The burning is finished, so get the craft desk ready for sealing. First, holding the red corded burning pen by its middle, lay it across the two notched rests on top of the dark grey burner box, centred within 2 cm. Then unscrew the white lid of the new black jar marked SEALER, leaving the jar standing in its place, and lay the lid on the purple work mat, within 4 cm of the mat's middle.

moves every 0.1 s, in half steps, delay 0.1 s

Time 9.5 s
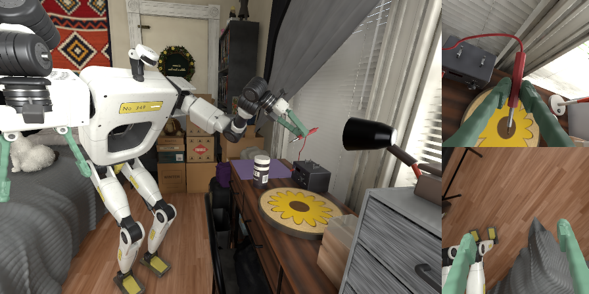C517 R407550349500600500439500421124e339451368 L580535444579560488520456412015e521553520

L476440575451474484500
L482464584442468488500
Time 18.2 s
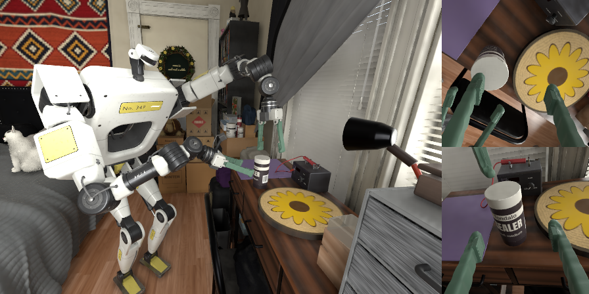C517 R532580454588541526528500404100e403587404 L551561454507599490550488414094e523470529

R512508510498500502500 L478516529516552507500
L486510519511534506500
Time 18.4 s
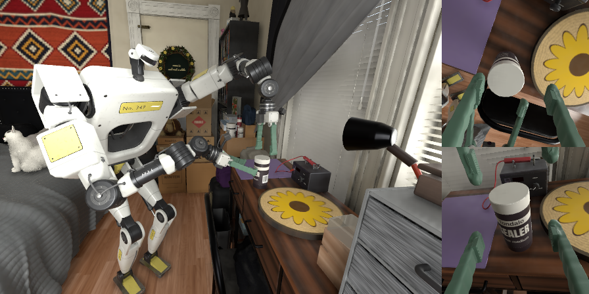C517 R534581456587541526528500404100e404587405 L549563458503600496531495405094e523470529

R500502498
hold
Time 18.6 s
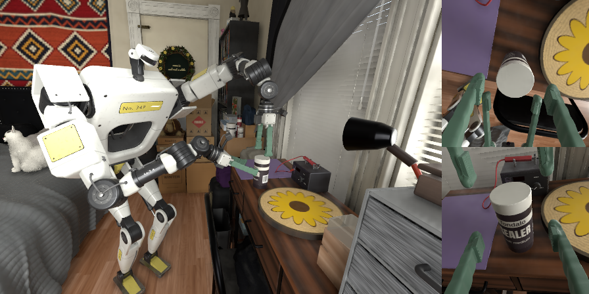C517 R534581456587542526528500404100e405587406 L547564460500600500517500401094e522469527

L500500500500500500500
hold
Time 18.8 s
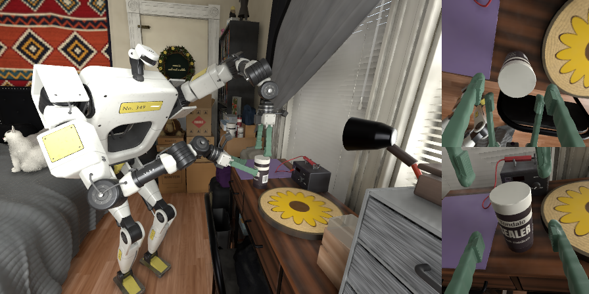C517 R534581456587542526528500404100e405587406 L547564460500600500517500401094e522469527

R504502499 L500504500
R513506501 L500512498
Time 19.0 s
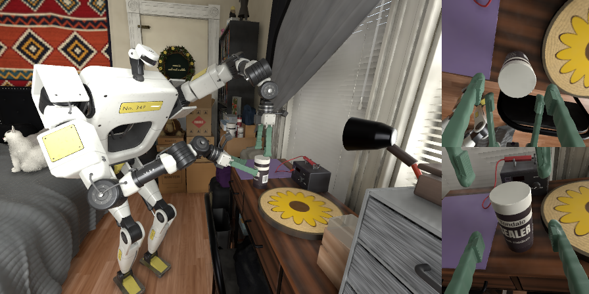C517 R534581456587542526528500404100e405587406 L547564460500600500516500401094e522469527

R524512505 L499524496
R539520510 L499536496
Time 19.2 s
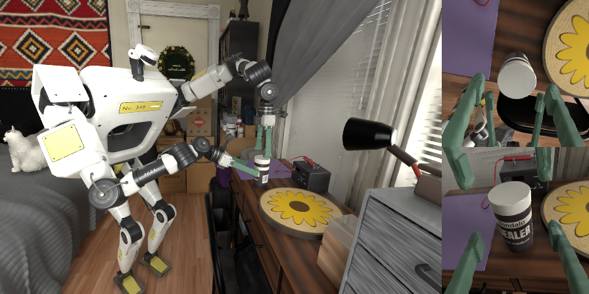C517 R537583457587542526528500404100e406586406 L547567460500600500516500401094e522471527

R550526512 L499540496
R550526512 L500532498
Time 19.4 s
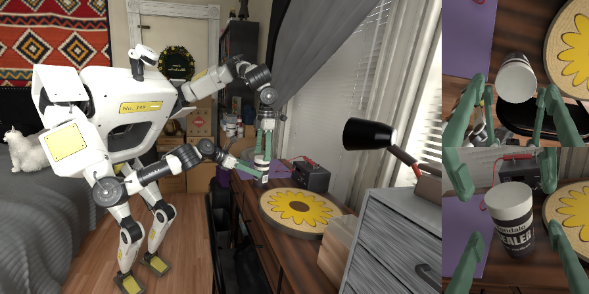C517 R541585458587542526528500404100e408585407 L547570460500600500516500401094e523472526

R543522511 L500520498
R533514509 L500508500
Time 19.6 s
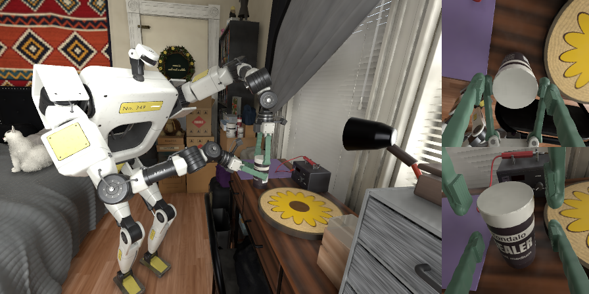C517 R546588459587542526528500404100e411584409 L547573459500600500516500401094e524474526

R520508508
R509504502e508494498
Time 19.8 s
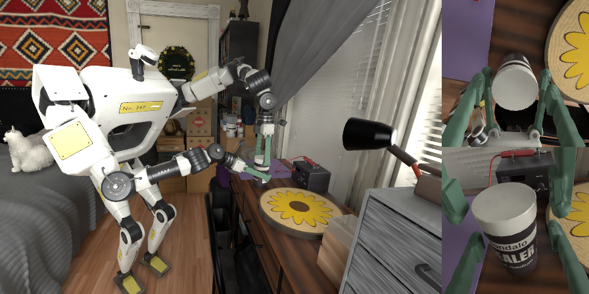C517 R550589460587542526528500404100e414582412 L547574459500600500517500401094e524475526

L500500500
hold
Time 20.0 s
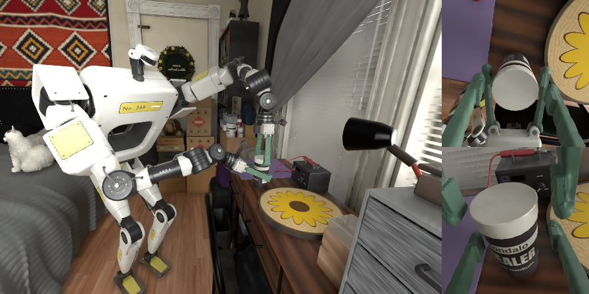C517 R550589460587542525528500404100e414582411 L547574459500600500517500401094e524475526

R500500500500500500460 L500500500500500500463
R500500500500500500460
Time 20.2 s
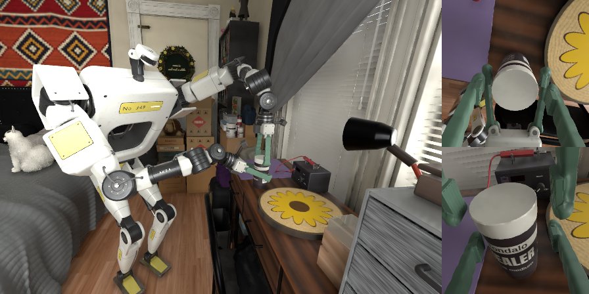C517 R550589460587542525528500404100e414582411 L547574459500600500517500401093e524475526

R500500500500500500460
R500500500500500500463
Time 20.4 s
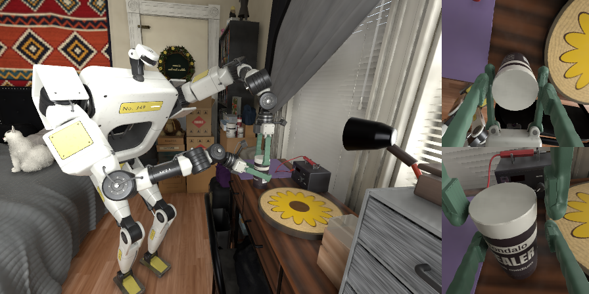C517 R550589460587542526528500404084e414582411 L547574459500600500517500401076e524475526

hold
R500500498
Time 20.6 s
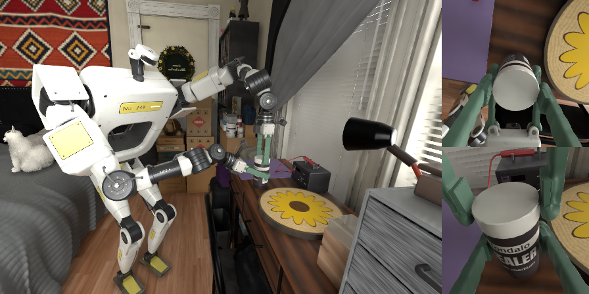C517 R550589460587542526528500404064e414582411 L547574459500600500516500401067e524475526

L498500502500492502500
L498500502500470502500e500500500
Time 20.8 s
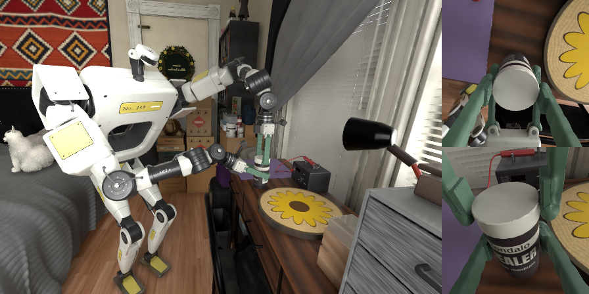C517 R550589460587542526528500404064e414582411 L547574459500600500517500401067e524475526

L500500502500444500500
L502500502500418500500
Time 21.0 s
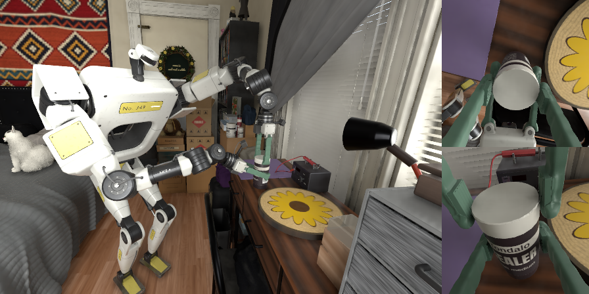C517 R550589460587542527529500404064e414581411 L546574459500600500537500407067e524475526

L500498502500402500500
L500498502502396500500
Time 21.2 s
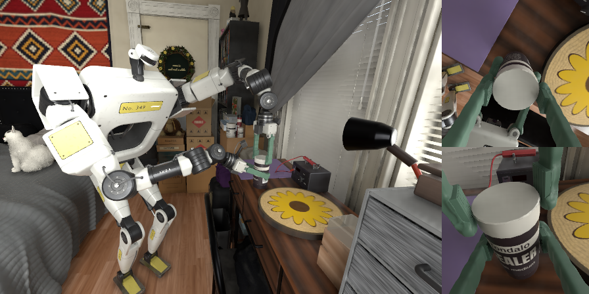C517 R550589461587542526529499404064e414581411 L547574459500600499567500426066e526478527

L500498502502396500500
L500498502500398500500
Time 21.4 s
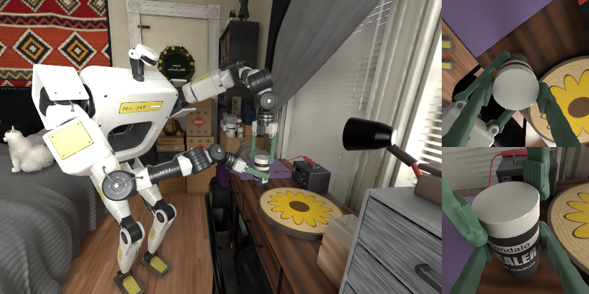C517 R550589461587542526529499404064e414582411 L547574459500600500586500448066e526479527

L499498504500400500500
L499498504500402502500
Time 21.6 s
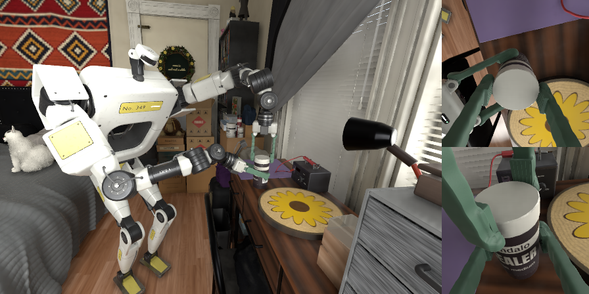C517 R550589461587542526529499404064e414582411 L547573459500600499599500484066e527481527

L498498502500402502500e504512499
L498498502500404502500
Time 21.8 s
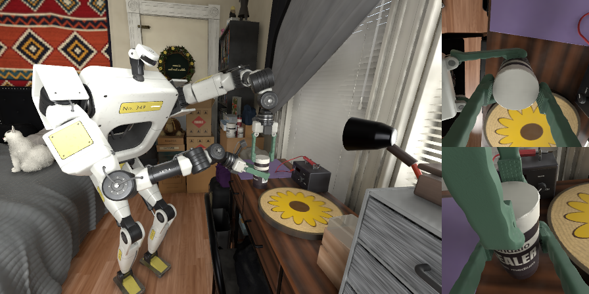C517 R550589461587542526529499404064e414582411 L547573459500600499598500520066e528483528

L497498503500406502500e502506500
L497498503500406502500
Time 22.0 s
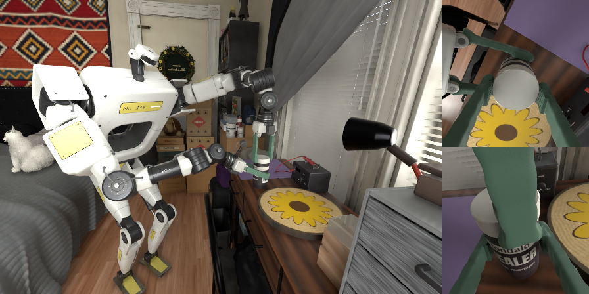C517 R550589461587542526529499404064e414582411 L547573459501600499585500553066e528484528

L496498501500406502500e500500498
L496498501500406502500
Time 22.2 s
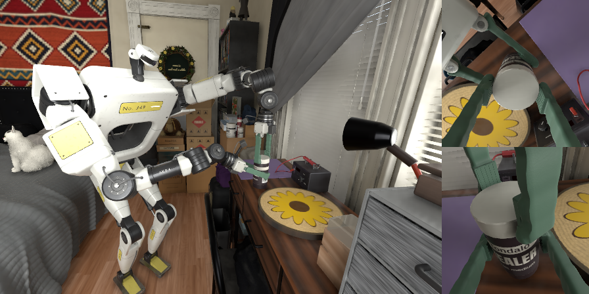C517 R550589461587542526529499404064e414582411 L547573459501600500561500580066e529485528

L496498501500406502500e500500500
L496498501500406502500e498494500
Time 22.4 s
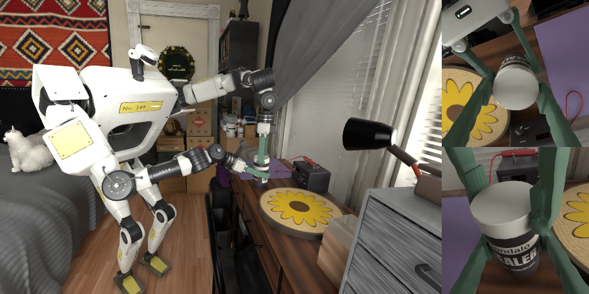C517 R550589461587542526529499404064e414582411 L547573459501600500521500598066e529485527

L496498501500406502500e498494502
L496498499500406502500
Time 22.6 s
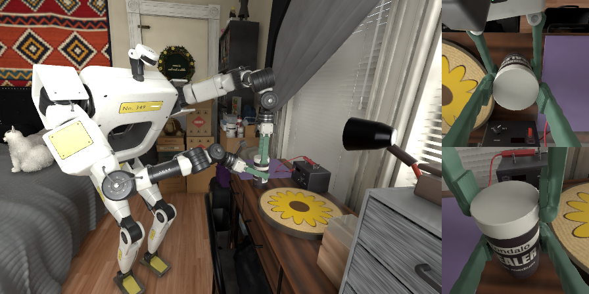C517 R550589460587542526529499404064e414582411 L547573459501600500485500599066e528484528

L496498499500408502500e500500500
L496498499500408502500e498494500
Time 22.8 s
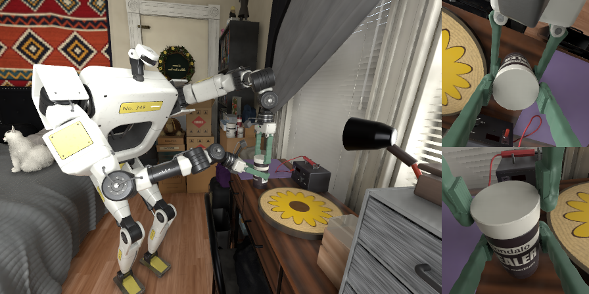C517 R550589460587542526528500404064e414582411 L547573459500600500452500588066e528485528

L496498499500406502500e497496497
R504502499500500500500 L498498498500406502500e498496498
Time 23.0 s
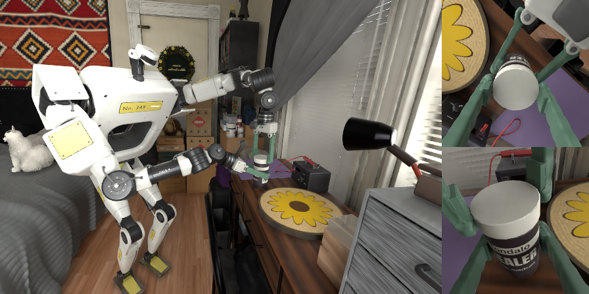C517 R550589460587542526528500404064e414582411 L547573459501600500431501572066e528484528

L498498498500408502500
R502500500 L498498498500408502500e499500496
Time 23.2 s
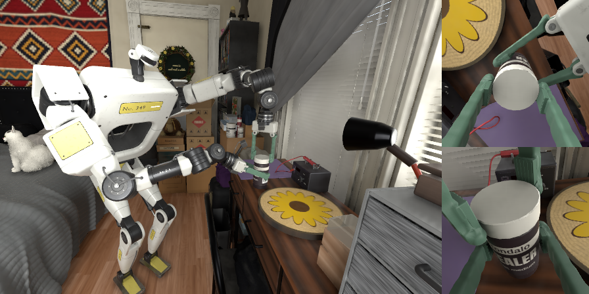C517 R550589460587542526528500404064e414582411 L547573460500600500410501544066e528484528

L498498498500406502500e498494498
L498496498500406502500
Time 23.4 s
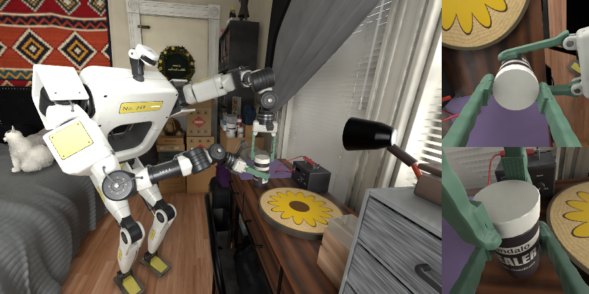C517 R550589460587542526528500404064e414582411 L547573460500600500401500510066e528485528

L498496498500408502500e499502494
L498496498500408500500e498494498
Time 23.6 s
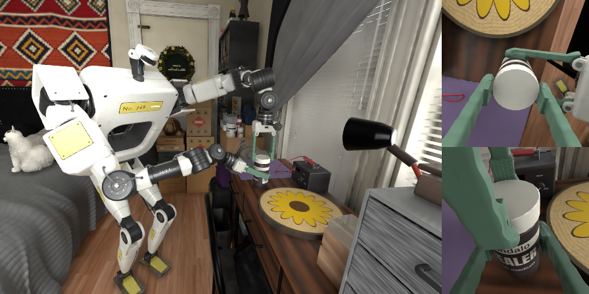C517 R550589460587542526528500404064e414582411 L547573459500600500403500475066e528485528

L498496498500408500500e498494498
L500498498500408500500e498494502
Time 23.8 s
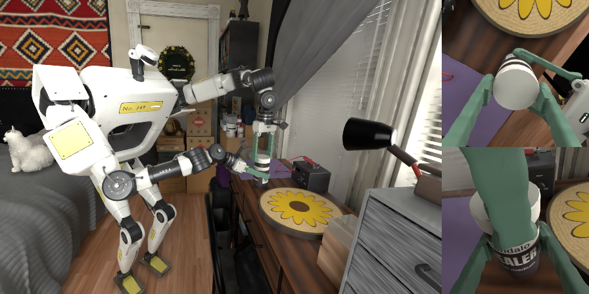C517 R550589460587542526528500404064e414582411 L547572459500600500418500443066e528484527

L500500500500420500500e496488501
L500500500500436500500e492478500
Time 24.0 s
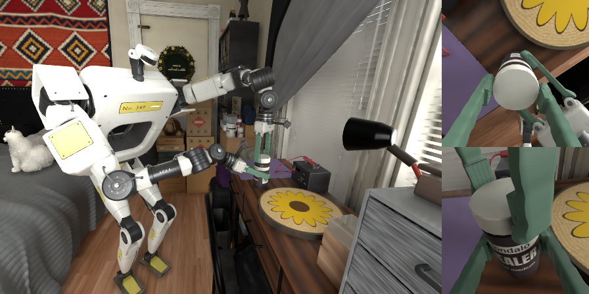C517 R550589460587542526528500404064e414581411 L547572459500600500442500419066e528484527

L500496500500464500500e490474500
L500492500500488500500
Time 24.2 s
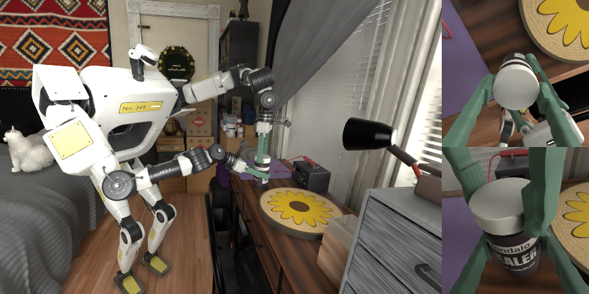C517 R550589460587542526528500404064e414581411 L547572459500600500460500409066e527481527

Le497488503
hold
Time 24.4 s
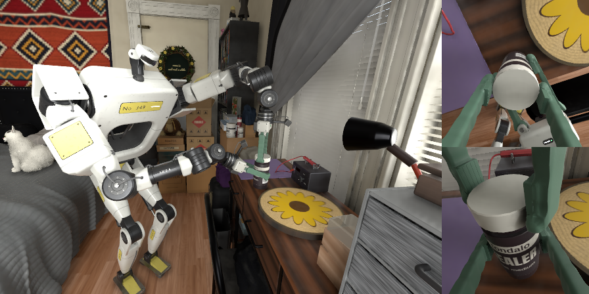C517 R550589460587542526528500404064e414582411 L547571459500600500462500408066e526479527

hold
L500488502e492480502
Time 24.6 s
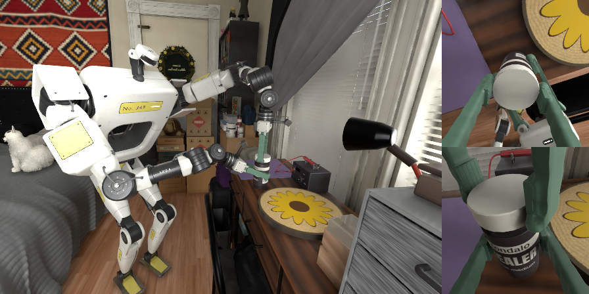C517 R550589460587542526528500404064e414582411 L547571459500600500462500408066e526479527

R500500500500500500536 L501472504e486466503
L502452510500504500500e484460510
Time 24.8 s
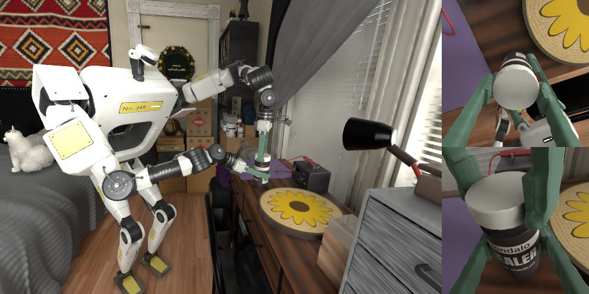C517 R550589460587542526528500404064e414581411 L547570459500600500461500408066e525477527

L505442521500512500500e486460519
L510442545500524500500
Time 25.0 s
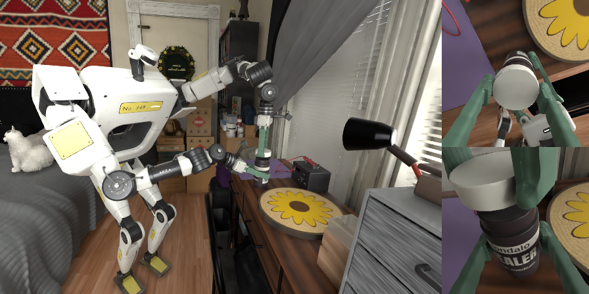C517 R550589460587542526528500404072e414582411 L547564461500600500459500409066e524473528

L515452568500534502500
L520476584500542502500
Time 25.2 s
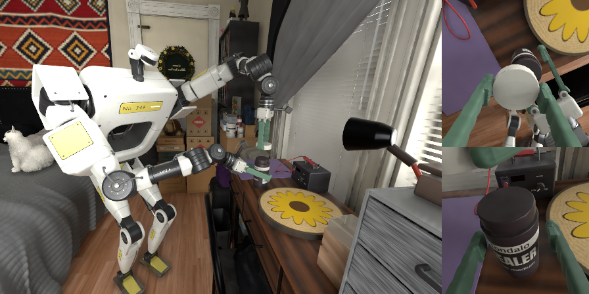C517 R550589460587542526528500404099e414582411 L548558467500600500449500414066e523469532

R498500500 L522500589500546500500
R489494496 L522522589502546500500e509500580
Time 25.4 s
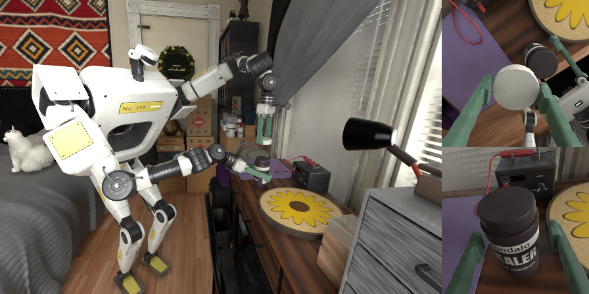C517 R550589460587542526528500404100e414582411 L551556476500600499436499424066e523466541

R476488493 L519534588502544500500e508506574
R456478485 L518544582500542500500e509516570
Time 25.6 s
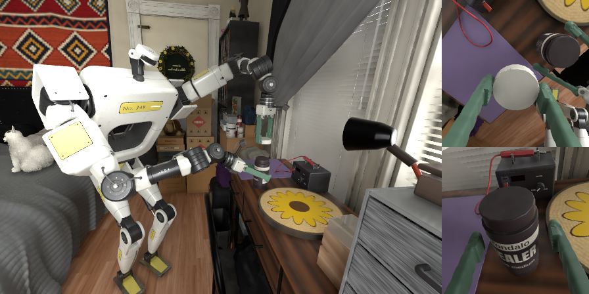C517 R548588460587542526528500404100e414582411 L553559486500600500423500436066e525467550

R438470481 L517554576500538500500e512528565
R430460479 L515564568500534500500e517546560
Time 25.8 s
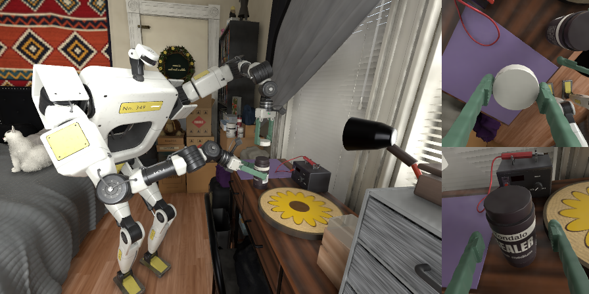C517 R541584457587542526528500404100e408585407 L555566497500600499412499452066e526470562

R430454479 L516572562500532500500e518552553
R443452482 L514578554500528500500e518558543
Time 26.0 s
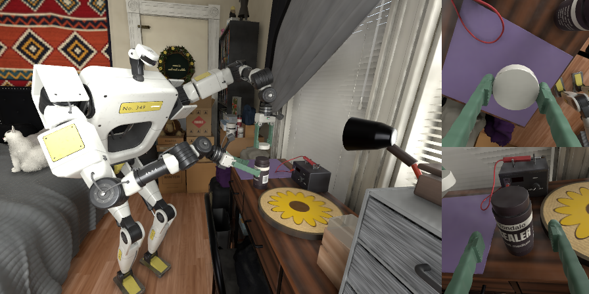C517 R535581455587542525528500404100e406586406 L556572502500600499408499460066e527473565

R461450488 L510582545500524500500e516560537
R476462493 L507586533500518500500
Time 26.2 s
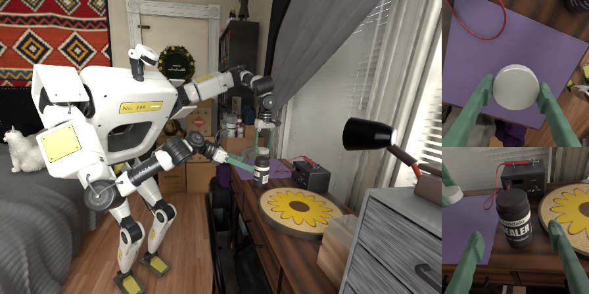C517 R529575454587542525528500404100e404586404 L558580508499600500405499470066e529479570

R489472496 L507584523500512498500
R495486497 L503574514500506498500e512552508
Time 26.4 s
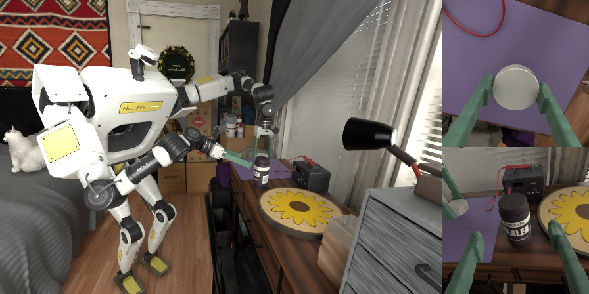C517 R527571453587542525528500404100e404586403 L559590511499600500403499476066e531485573

L502560508500504498500e510548508
L501542504
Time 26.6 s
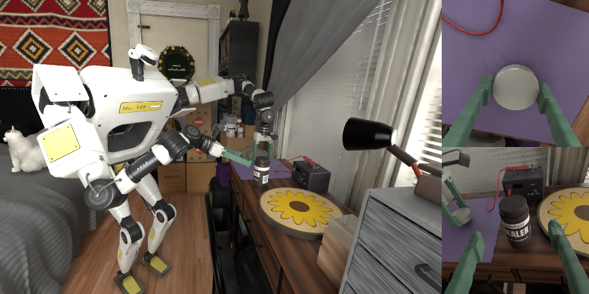C517 R526570453587542525528500404100e405585403 L559598512500600500402499478066e532491574

L500528502500500500500
L500512498
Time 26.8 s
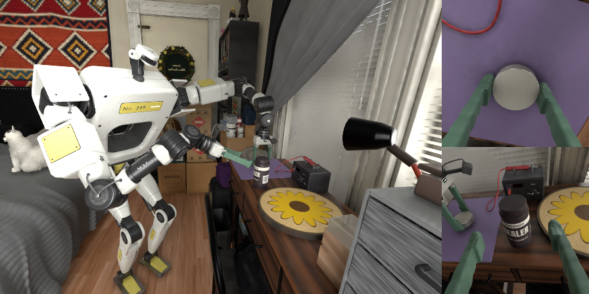C517 R526570453587542526528500404100e405585403 L559602513500600500402500479066e533495574

L498504500500500500524
L500500500
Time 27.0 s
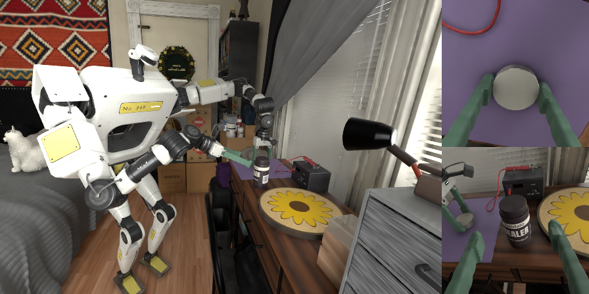C517 R526570453587542526528500404100e406585403 L559603513500600500402500479066e533496574

hold
hold
